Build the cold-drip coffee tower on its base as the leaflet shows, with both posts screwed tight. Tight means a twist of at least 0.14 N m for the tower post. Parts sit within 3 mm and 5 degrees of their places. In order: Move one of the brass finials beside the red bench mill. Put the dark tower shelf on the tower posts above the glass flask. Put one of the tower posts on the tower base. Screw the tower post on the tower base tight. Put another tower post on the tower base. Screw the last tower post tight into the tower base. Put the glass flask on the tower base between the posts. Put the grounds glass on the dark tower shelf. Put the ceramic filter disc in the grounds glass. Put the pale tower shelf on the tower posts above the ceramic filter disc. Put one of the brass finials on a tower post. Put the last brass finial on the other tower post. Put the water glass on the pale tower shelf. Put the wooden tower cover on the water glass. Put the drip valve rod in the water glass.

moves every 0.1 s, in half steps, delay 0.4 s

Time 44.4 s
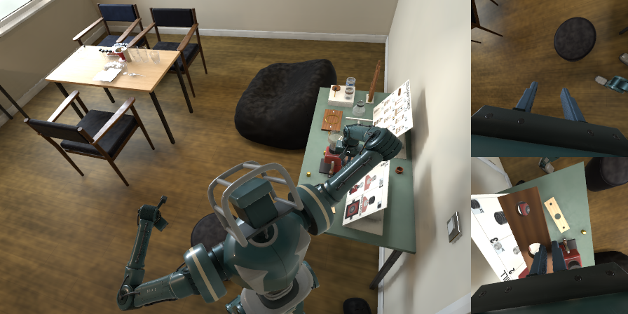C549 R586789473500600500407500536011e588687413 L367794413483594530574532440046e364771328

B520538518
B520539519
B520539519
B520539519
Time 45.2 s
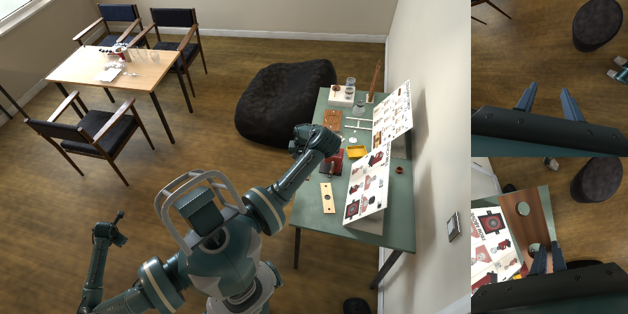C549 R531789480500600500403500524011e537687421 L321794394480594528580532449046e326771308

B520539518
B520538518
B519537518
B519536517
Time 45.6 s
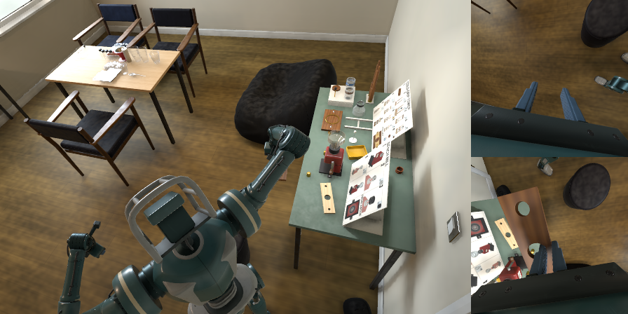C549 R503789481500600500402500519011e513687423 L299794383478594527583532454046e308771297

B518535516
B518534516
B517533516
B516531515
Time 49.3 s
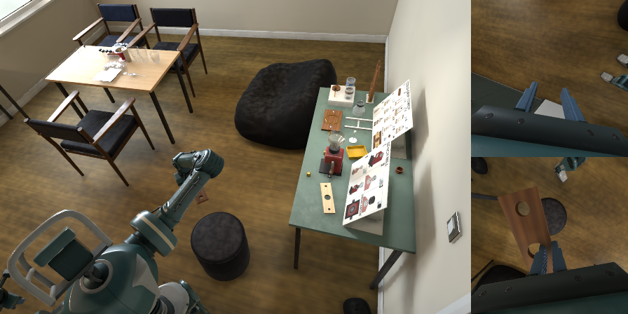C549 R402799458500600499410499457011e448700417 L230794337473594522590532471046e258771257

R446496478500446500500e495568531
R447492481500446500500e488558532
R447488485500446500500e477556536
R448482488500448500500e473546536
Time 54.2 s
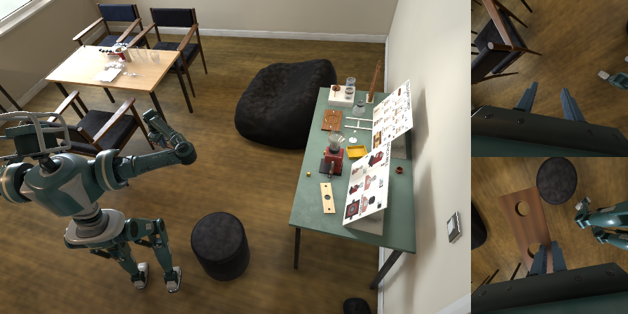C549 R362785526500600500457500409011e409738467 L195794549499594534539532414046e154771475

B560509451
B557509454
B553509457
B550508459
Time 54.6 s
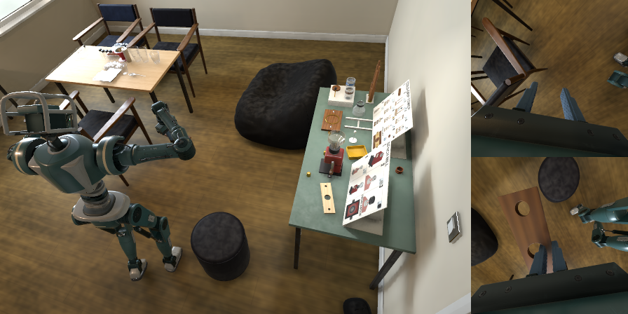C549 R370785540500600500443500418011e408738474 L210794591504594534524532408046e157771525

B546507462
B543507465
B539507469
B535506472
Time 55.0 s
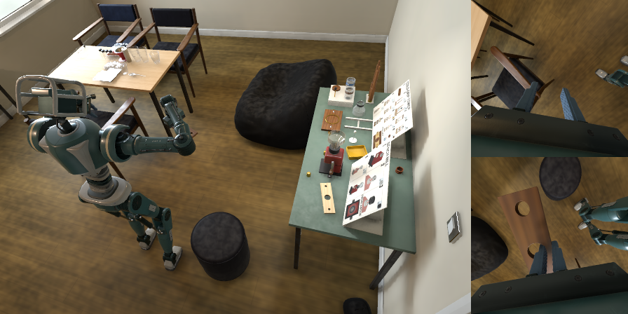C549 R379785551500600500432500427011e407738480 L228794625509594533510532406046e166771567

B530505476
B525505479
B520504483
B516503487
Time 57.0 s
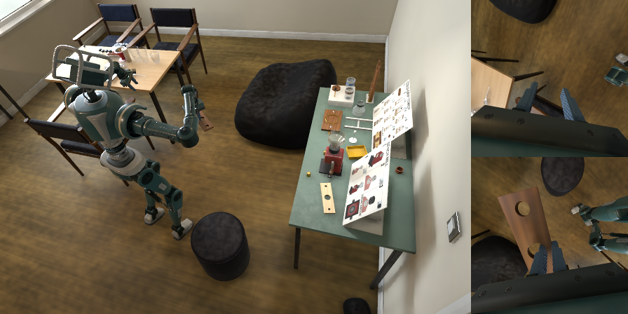C549 R405785567500600500413500451011e410738492 L284794684519594529481532407046e207771648

B559503451
B561503449
B564503447
B567503445
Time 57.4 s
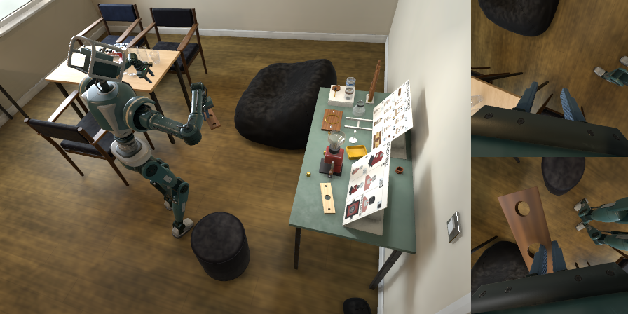C549 R420785571500600500407501464011e414738497 L316794704523594526468532411046e239771683

B568503444
B570502442
B571502441
B572503441
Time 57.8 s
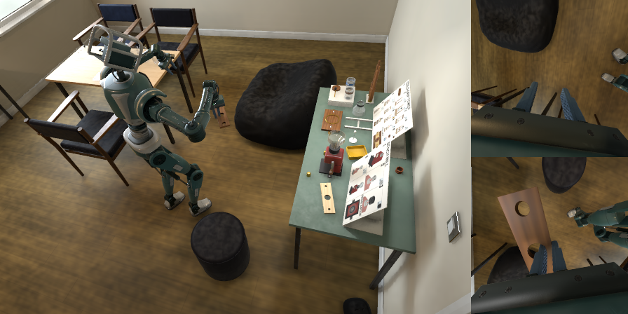C549 R434785573500600500403501477011e418738499 L350794718526594522456532416046e266771705

B573503440
B573502440
B573502440
B572503440
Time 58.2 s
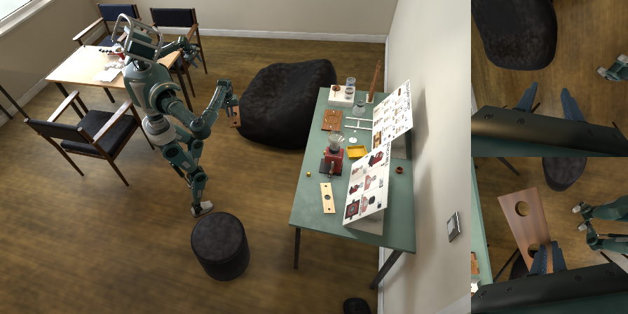C549 R456785572500600500400500497011e426738503 L403794731530594517440532427046e324771738

B571503441
B570503442
B569503443
B567503445
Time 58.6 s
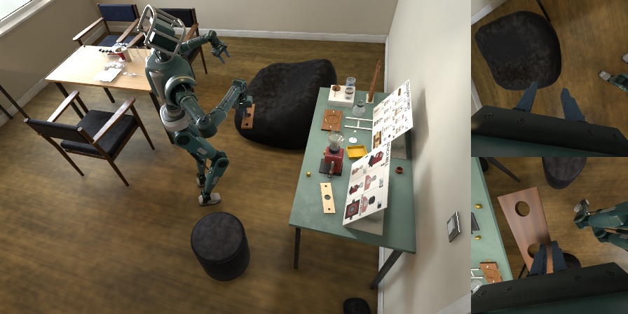C549 R476785567500600500401500516011e433738505 L453794733532594511427532439046e377771755

B565502447
B563502448
B560503450
B557503453
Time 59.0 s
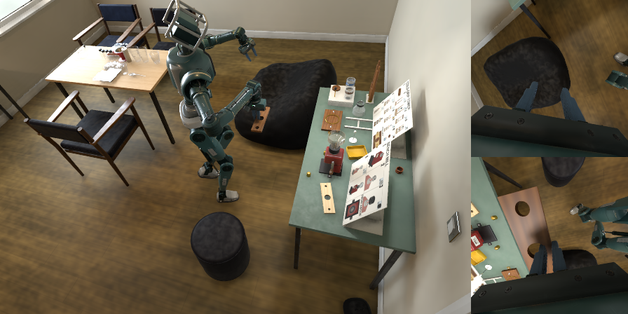C549 R493785559500600500406500534011e440738506 L500794727534594505418532453046e429771761

B553503456
B550503459
B546503462
B542502465
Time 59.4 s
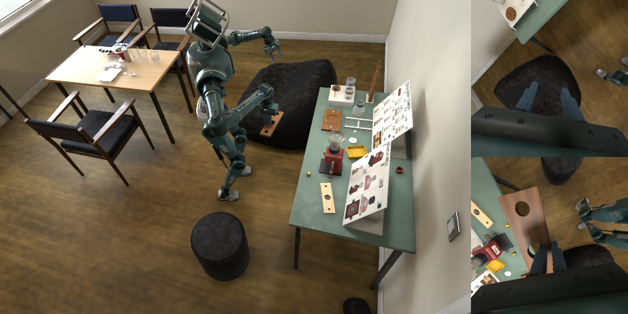C549 R505785550500600500411500546011e445738505 L537794715534594500412532465046e464771760

B538502468
B534502472
B529502476
B524502480
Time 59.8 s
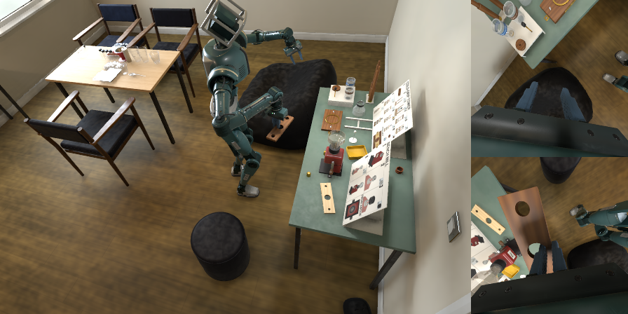C549 R516785541500600500418500558011e450738504 L568794701534594496408532477046e502771755

B519502484
B515501488
B510501492
B505501496
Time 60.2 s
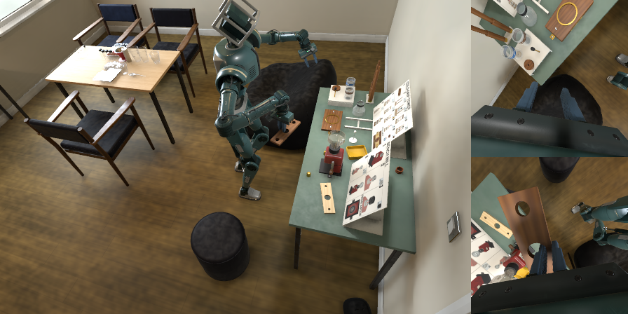C549 R523785533500600500424500565011e454738503 L590794687533594492406532486046e531771746

hold
hold
hold
hold
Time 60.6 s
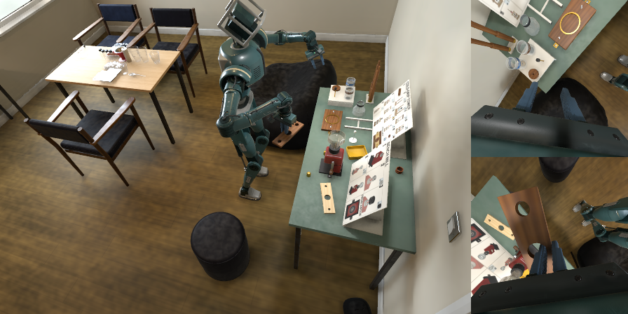C549 R525785530500600500426500568011e455738503 L597794682533594491406532489046e538771744

B501500499
B509502493
B522504483
B535506472
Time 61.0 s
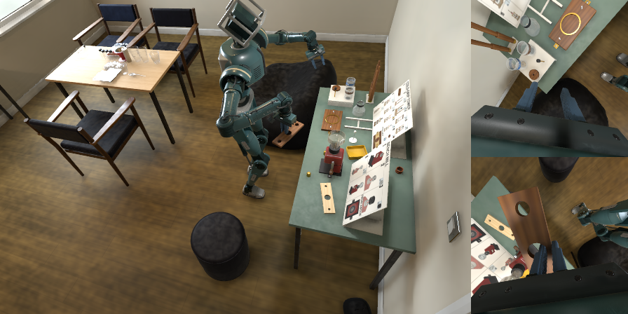C549 R525785530500600500426500568011e455738503 L597794682533594491406532489046e539771744

B546508463
B554509457
B558509454
B557509455
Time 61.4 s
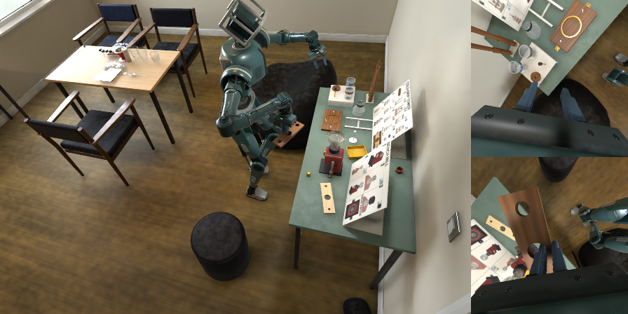C549 R527785528501600500429501570011e457738503 L604794677533594490406533492046e552771740

B552508459
B543507465
B532506473
B519504484
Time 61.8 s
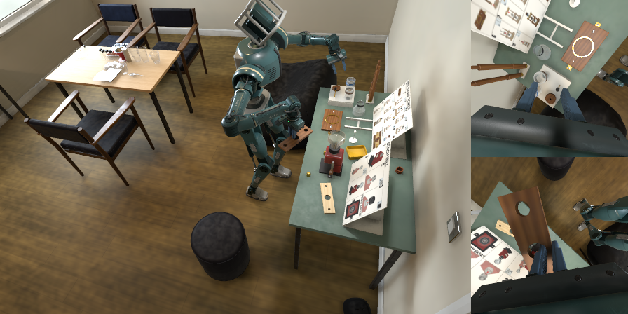C549 R536785518500600500439500579011e463738502 L633794656531594486405532505046e591771724

hold
hold
hold
hold
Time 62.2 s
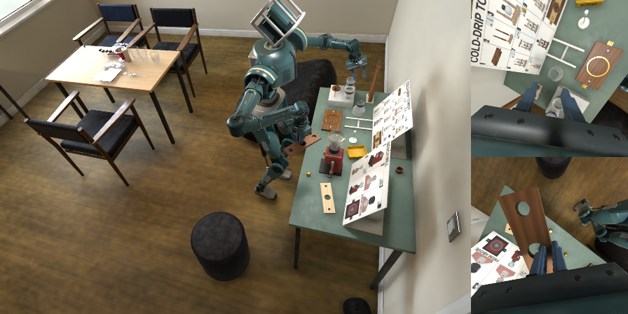C549 R542785510500600500446500584011e467738502 L651795638529594483406532514046e611771713

hold
hold
hold
L516498514503506503500
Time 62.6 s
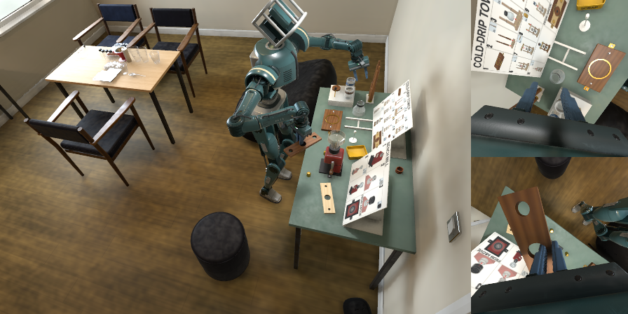C549 R542785510500600500447500585011e467738502 L652794637530594483406532515046e613771712

L534498528508514508500
L549496542511520509500
L559494550512524512500
L562494552512526512500
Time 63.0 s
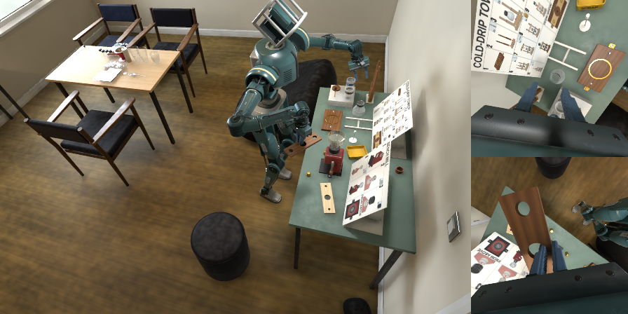C549 R542785510500600500447500585011e467738502 L653794637529594483406532515046e613770712

L564494553512528512500
L563496554514528513500
L562496554514526513500
L562496554514526513500
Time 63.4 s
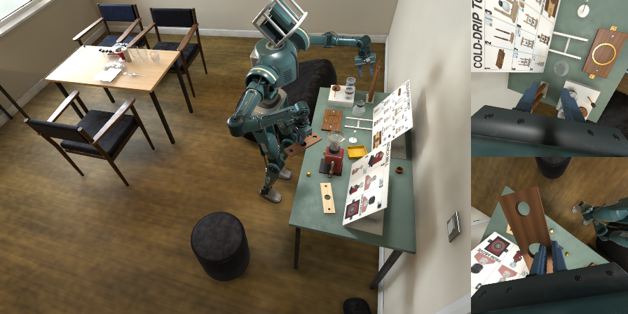C549 R542785510500600500447500585011e467738502 L664793647519597486408522533046e615766712

L561496551513524510500
L548500541510520507500
L533502530508516506500
L517502516
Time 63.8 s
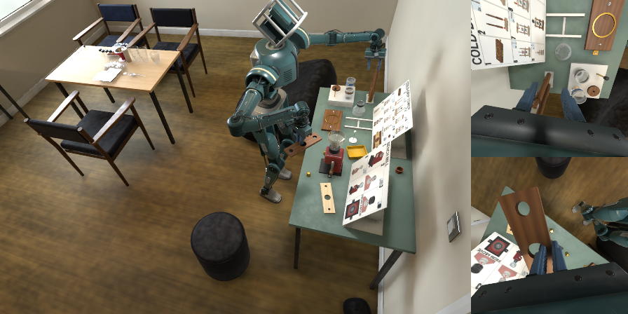C549 R542785510500600500447500585011e467738502 L677792657508599492414511551046e619763708

hold
hold
hold
hold
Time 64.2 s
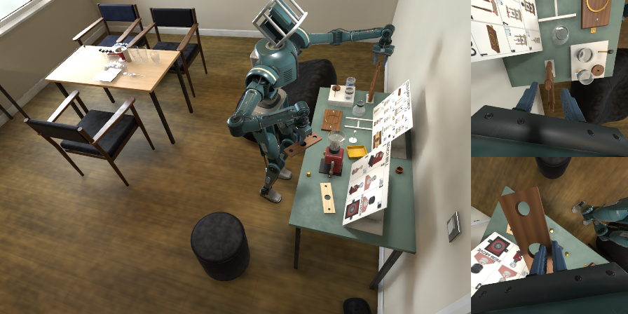C549 R542785510500600500447500585011e467738502 L687792666500600499423500564046e624758701

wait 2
L500520500
L501542498
L501554498
L499558497500502500500
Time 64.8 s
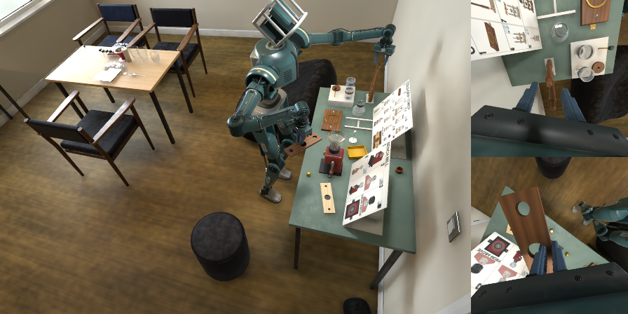C549 R542785510500600500447500585011e467738502 L688792667500600500423500564046e624758701

L499556497
L501552498
L500542500
L500530500
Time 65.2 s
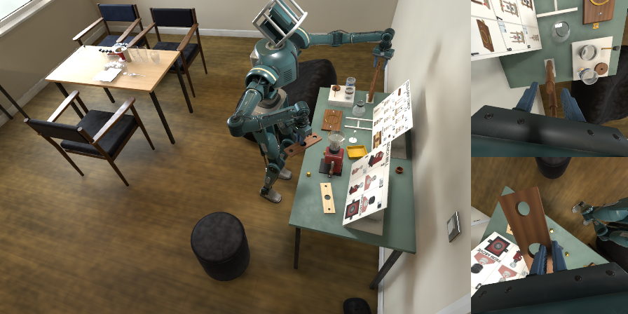C549 R542785510500600500447500585011e467738502 L688800667500600500423500564046e623761701

L500516500
hold
hold
L500500500500500500460
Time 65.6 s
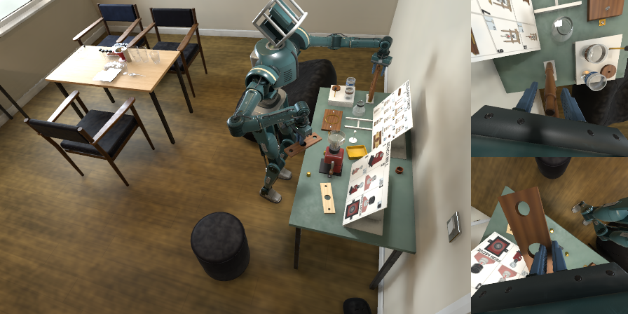C549 R542785510500600500447500585011e467738502 L688811666500600500424500565046e622765701

L500500500500500500460
L500500500500500500460
L500500500500500500465
hold
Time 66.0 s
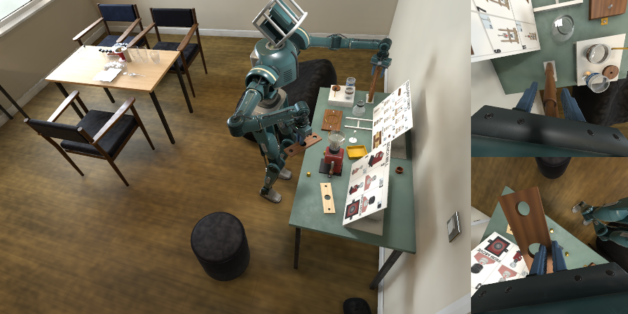C549 R542785510500600500447500585011e467738502 L688813666500600500424500565046e621766701

hold
hold
hold
L500478500
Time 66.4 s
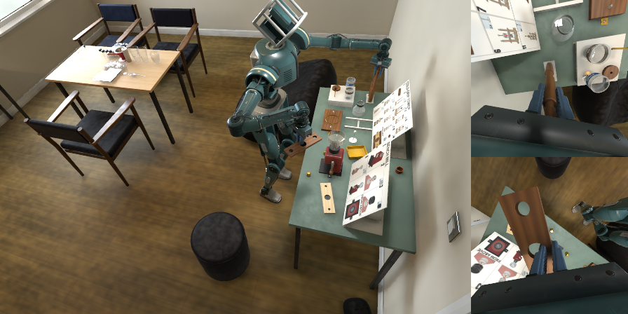C549 R542785510500600500447500585011e467738502 L688813666500600500424500565020e621766701

L500458500
L500452500
L500458500e507478505
L500474500
hold
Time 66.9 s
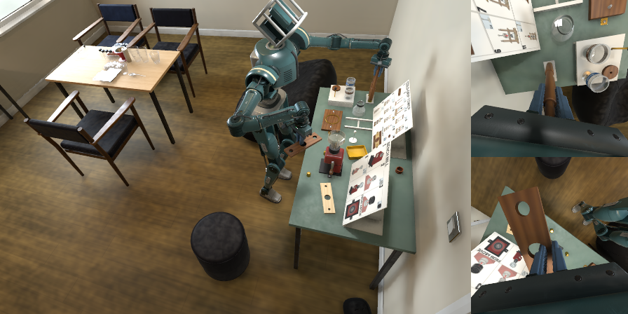C549 R542785510500600500447500585011e467738502 L688810666500600500424500565019e622764701

hold
L486484492
L468466484
L451446476500502500500
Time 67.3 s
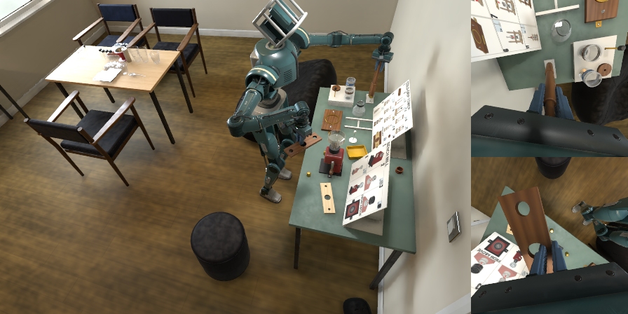C549 R542785510500600500447500585011e467738502 L688803666500600500424500565019e623761702

L443434470e496476524
L438434466500502500500e499458528
L435438465e499452526
L435448465499502502500e500458520
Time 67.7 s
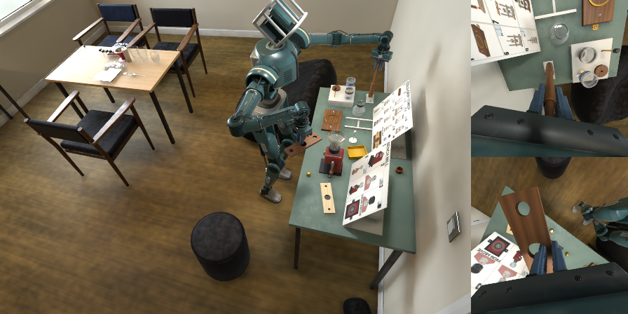C549 R542785510500600500447500585011e467738502 L685800665500600500424500565019e622761703

L437462463e501464513
L439476460e500470509
L438488457500502500500e499478506
L437502455e503492497
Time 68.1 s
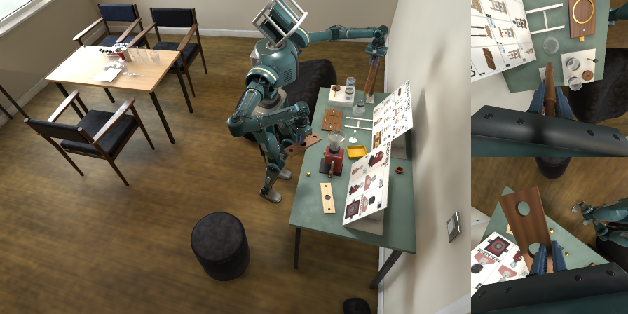C549 R542785510500600500447500585011e467737502 L671786657500600500425500566019e621754709

L434514451499502502500e506508487
L432524446499502502500e508514482
L427534442
L426538441500502500500
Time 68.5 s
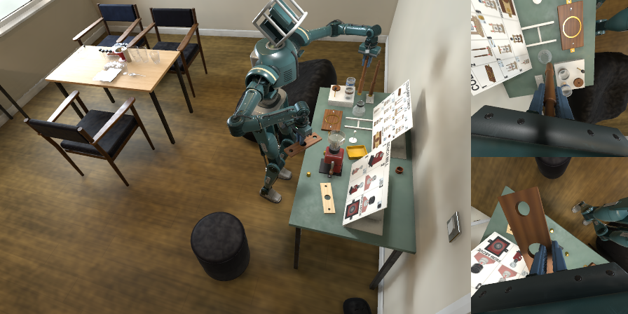C549 R542785510500600500447500585011e467737502 L655780647500600501426500568019e622747711

L426540439
L428542440498502499500
L428542440497504501500
L428540440
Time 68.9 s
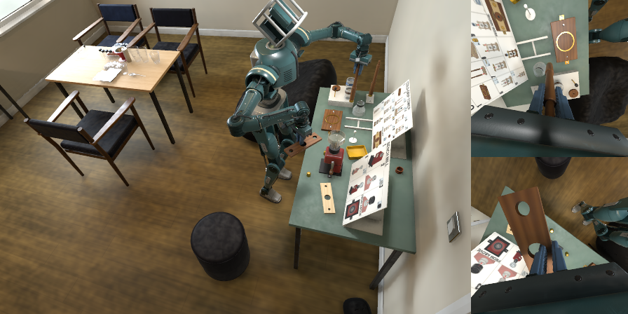C549 R542785510500600500447500585011e467738502 L642786637500600501427500568019e623750707

L430538441500502500500
L434536447500502500500
L443532455e502522446
L462526468
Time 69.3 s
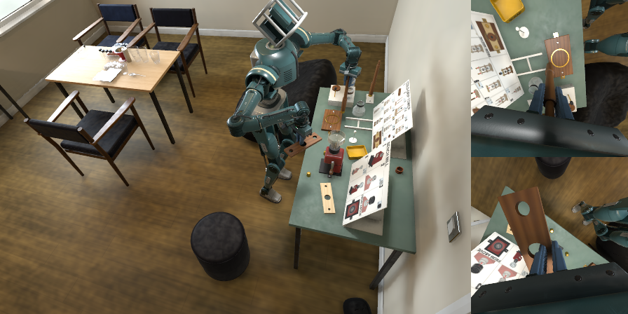C549 R542785510500600500447500585011e467737502 L626795623500600500428500570019e626757697

L478520480500502500500
L491512491
hold
hold
